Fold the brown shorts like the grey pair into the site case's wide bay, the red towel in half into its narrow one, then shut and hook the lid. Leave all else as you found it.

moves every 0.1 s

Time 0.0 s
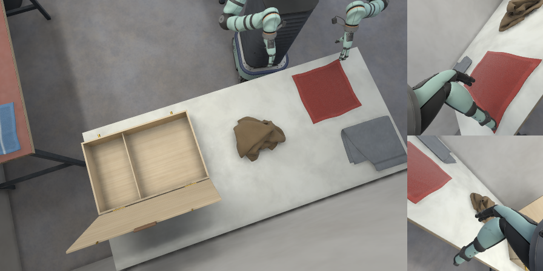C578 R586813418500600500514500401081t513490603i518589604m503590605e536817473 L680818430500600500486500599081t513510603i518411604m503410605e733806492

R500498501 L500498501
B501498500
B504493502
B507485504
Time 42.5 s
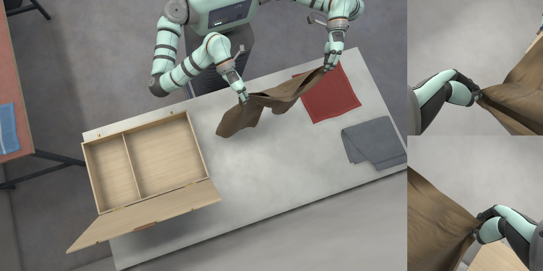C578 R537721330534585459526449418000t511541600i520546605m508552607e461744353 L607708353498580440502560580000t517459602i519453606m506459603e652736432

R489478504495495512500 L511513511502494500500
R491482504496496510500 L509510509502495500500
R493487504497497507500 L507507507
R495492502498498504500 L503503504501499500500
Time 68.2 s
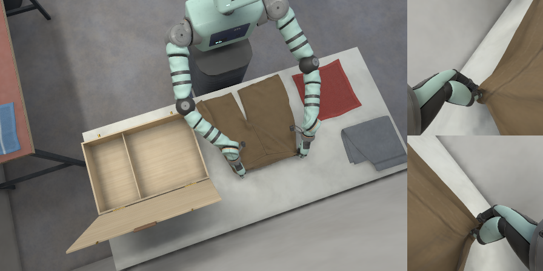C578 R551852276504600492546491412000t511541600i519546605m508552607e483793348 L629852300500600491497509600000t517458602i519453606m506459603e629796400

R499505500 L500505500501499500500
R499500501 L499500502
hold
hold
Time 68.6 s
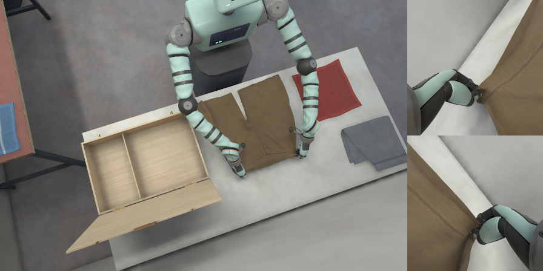C578 R551854275504600492546491412000t511541600i519546605m508552607e485794349 L629854300500600492496508600000t517458602i519453606m506459603e627797399

hold
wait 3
L499499502t502470479
Rt506522487i497479489m497484492 Lt501476485i497525487m499507496
Rt504507497i497490495m497489495 Lt498492496i498513494m498501499
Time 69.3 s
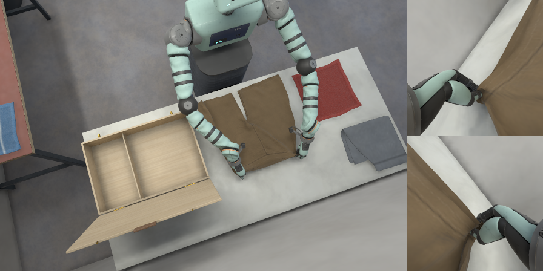C578 R551854275504600492546491412000t510541600i519546605m507552607e485794349 L629854300500600492496508600000t517458602i519453606m506459603e627797399

Rt503493503i498499499m497494498 Lt496507502i499502498m498495501
Rt503490504i499501500m498495499 Lt496511503i499500499m498494502
Rt505489504m499495498 Lt495512503m499493502
Rt505490503i500503501m499498499 Lt495510502i499501499m499495501
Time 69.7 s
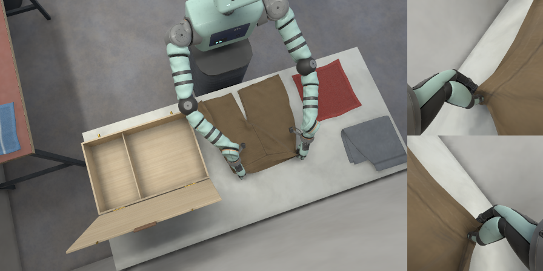C578 R551854275504600492546491412003t511533604i518547605m504549606e485794349 L629854300500600492496508600000t515466604i518452606m504454605e627797399

Rt503491501i500505500m499502499 Lt498508500i500497499m500495500
Rt500496500i500505500 Lt500503500i500497500m500497500
Rt499501499i500502500m500503500
Rt499502499i500501500m501503500 Lt501501500i500497501m500498500
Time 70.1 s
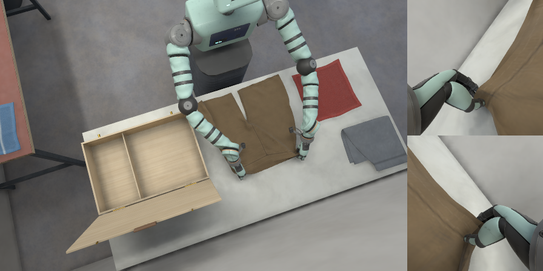C578 R551854275504600492546491412013t514525605i518552605m503550605e485794349 L629854300500600492496508600012t512473605i518450605m503449605e627797399

Rt499499500i500503500m501505501 Lt501503500i500496500m500497500
Lm500497500
Rm500502500
hold
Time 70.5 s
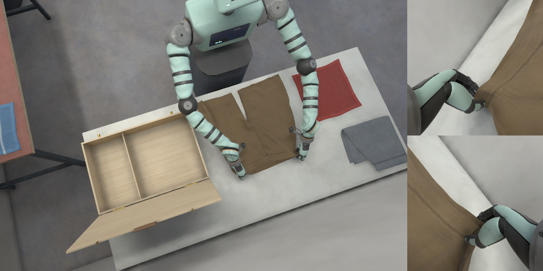C578 R551854275504600492546491412018t513525605i518555605m504555605e485794349 L629854300500600492496508600018t513476605i518446605m503445605e627797399

Rt500495500i500504500m500504500 Lt500504500i500496500m500496500
hold
hold
hold
hold
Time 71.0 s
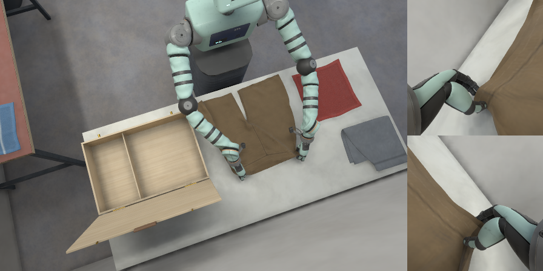C578 R551854275504600492546491412026t513520605i518559605m504559606e485794349 L629854300500600492496508600025t513479604i518442605m503442605e627797399

Lt500501500i500499500m500499500
Rt500496500i500503500m500504500 Lt500504500i500496500m500496500
hold
Rt500497500i500503500
hold
Lt500501500
Lt500502500i500499500m500499500
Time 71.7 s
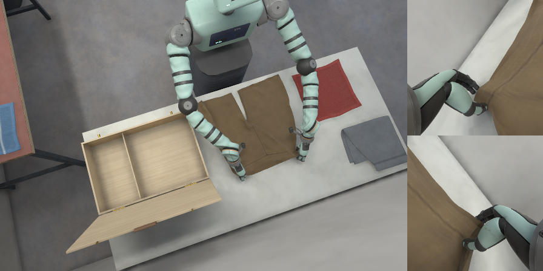C578 R551854275504600492546491412033t513517605i518562605m504563606e485794349 L629854300500600492496508600032t513483604i518438605m503438605e627797399

Rt500496500i500504500m500503500 Lt500504500i500496500m500496500
Lt500504500
hold
Ri500501500
hold
Rm500501500 Lt500502500i500499500m500499500
Rt500498500i500502500m500502500 Li500498500m500498500
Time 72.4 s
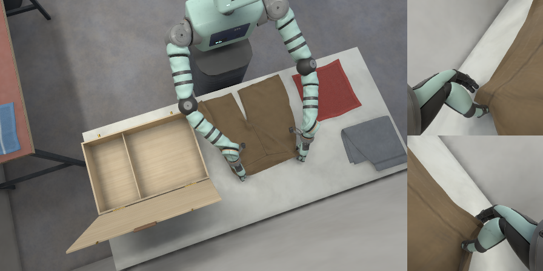C578 R551854275504600492546491412040t513513605i518566605m504566606e485794349 L629854300500600492496508600041t512487604i518434605m503434605e627797399

hold
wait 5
R499498503 L498497502
hold
hold
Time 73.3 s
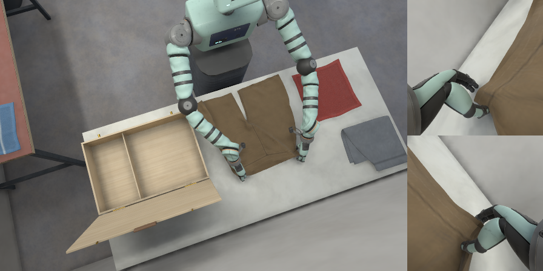C578 R551854275504600492546491412044t512511605i518568605m504567606e485794349 L629854300500600492496508600043t512488604i518432605m503432605e627797399

R499490502t500499500i500501500m500501500 L499490502t500502500i500499500m500499500
R499482502t500498500i500502500m500503500 L499482502t500503500i500498500m500498500
R499476502t500496500i500504500m500505500 L499475502500501500500t500505500i500496500m500496500
R499473502500499500500 L499471503
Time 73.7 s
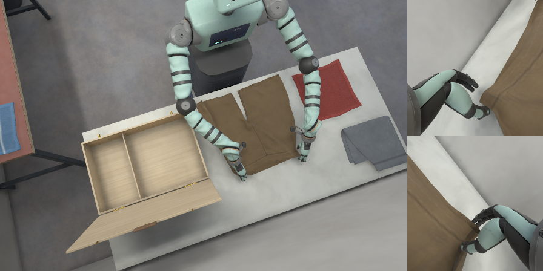C578 R550848275504600492546491412048t512509605i518570605m504570606e482791348 L629848300500600492496508600048t512491604i518430605m503430605e629794400

R499474503500497500500 L497470505500503500500
R497476503500495500500 L496471507500506500500
R496478503500494500500e493488497 L495473510500506500500
R495479503500494500500 L493474513500506500500
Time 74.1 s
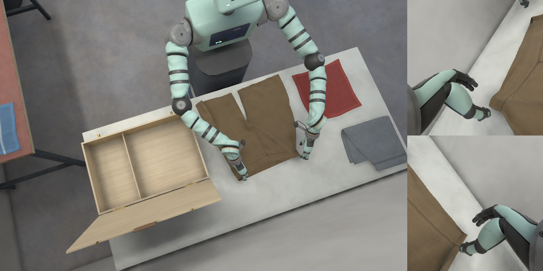C578 R550839276504600492550491414052t512507605i518572605m504572606e478786346 L628837301500600492502508600052t512493604i518429605m503428605e635790403

R493480505501494500500 L491474517500506500500
R492482506501494500500 L489475520500506500500e516490513
R491484506500494500500 L487477523500506500500e516489514
R490486506500494500500 L486478526500506501500
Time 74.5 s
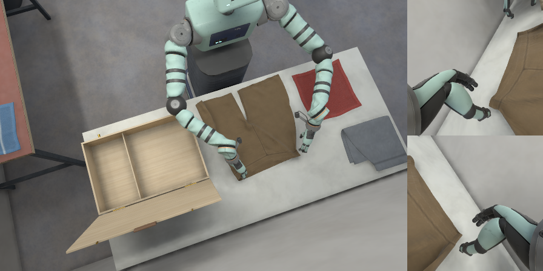C578 R547830278505600493559491420052t512507605i518572605m504572606e472782345 L624825310500600491512509599052t512493604i518428605m503428605e643786409

R488489507500494500500 L485479529500506501500
R488491507500494500500 L484482530501506500500
R490494506500495499500 L486486526501505501500
R492497504500497499500 L490490519501504501500
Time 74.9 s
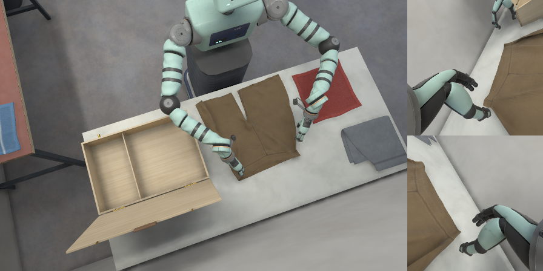C578 R542827280506600493566491425052t512507605i518572605m504572606e465781346 L617818322499600491520509597052t512493604i518428605m503428605e650782417

R496499503 L494494510
hold
hold
R499498501
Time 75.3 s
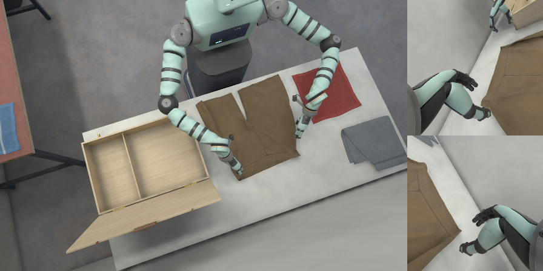C578 R541827281506600493567491426052t512507605i518572605m504572606e464781346 L616817325498600492522508597052t512493604i518428605m503428605e651782419

L499498502
L499498502
R500498502500499501500m500499500 L495498504499501500500t501500500
R500499502500497501500 L488499508498504501500
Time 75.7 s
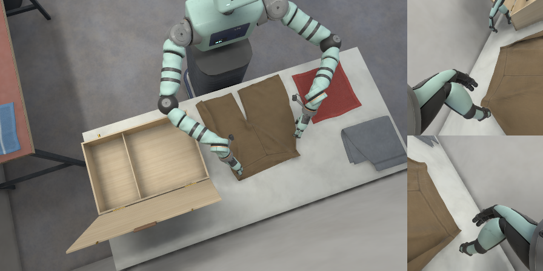C578 R541827281506600493567491426052t512507605i518572605m504572606e464781346 L615817325498600491523509597052t512493604i518428605m503428605e651782419

R500500502499495502500i500499500 L478499514498508502500t500499500i500501500m500501500
R500500502498494503500 L468500520497511502500t500499500
R501500503498493503500t500501500m500499500 L463501523496512502500t500497500i500502500
R501501503498493503500t501507500i500496500m500497500 L462500523496513503500t500492500i500505500m501503500
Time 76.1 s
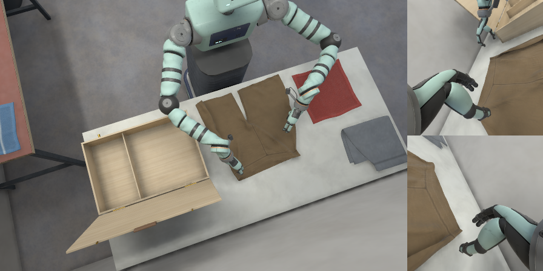C578 R541828281502600492574493433052t512507605i518571605m504571606e465782346 L603817333494599487536514592051t513492604i518429605m503429605e652784423

R501502503498493503500t500501500i500499500m500499500 L462501522497514503500t500497500i500502500m500501500
R501502503498492503500t500507499i500495499m500497499 L461503521497514503500t500501500m500502500
R501502503498492503500t500499500i500501500m500500499 L461503520497513503500t500501500
R500503502497493503500i500501500 L462503520497513503500t500501500
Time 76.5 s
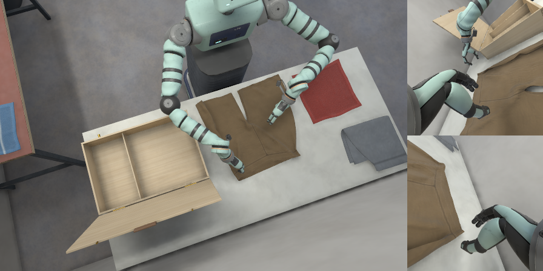C578 R542829282499599489581495442043t513512604i518567605m504569605e466782346 L586819342487598484554521582046t513490604i518432605m503431605e652788423

R500504503497493503500m500500501 L462504519496513503500t500498500i500502500
R500504503498493503500 L462505518496513503500t500493500i500505500m500502500
R500504503498493503500t500500499i500499500m500499500 L462505518497513503500t500497500i500502500m500501500
R500504503498492503500 L462505517497513503500t501491499i500506499m500505499
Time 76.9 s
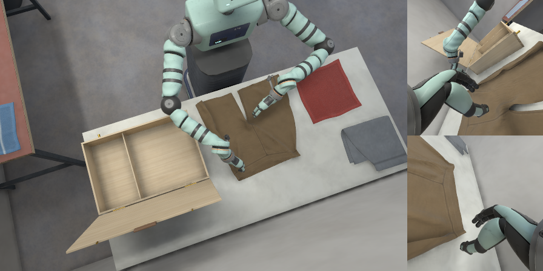C578 R542831282496599485587496450047t513510605i518569605m504569606e467784346 L571821349481596482566527570040t513486605i518435605m503432605e649794421

R500504503498492503500t500501500m500499500 L463505517496513503500t500501500i500499500m500502500
R500505503498493503500 L463505516496514503500i500499500
R499505503498493503500i500499500m500499500 L462506515497513503500m500501500
R499505503497492503500t500501500 L462507515498510502500m500501500
